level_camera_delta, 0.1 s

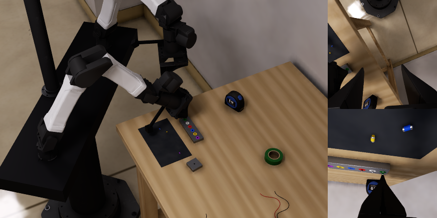R 41 1468 1376, 66 67 33, -46 2 89, 0. L -42 1355 1515, 4 100 0, -8 1 100, 75. Camera 1497, -2 72 69, 100 3 0

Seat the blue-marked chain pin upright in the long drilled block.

R499499500500500500515 L500500500500500500500
